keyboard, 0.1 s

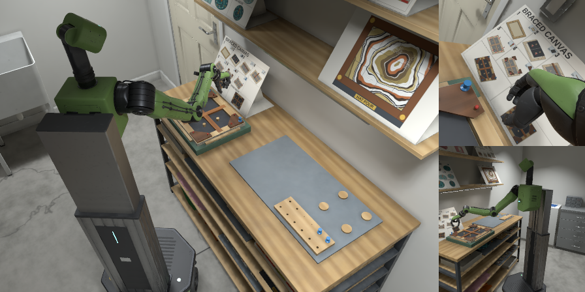R -47 1178 1660, 13 99 3, 51 -9 86, 28, tips 16 25 124, 24 68 125, 6 68 125, -10 40 66. Base. Camera 1294, -4 70 72, 100 6 0

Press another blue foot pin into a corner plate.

> s1
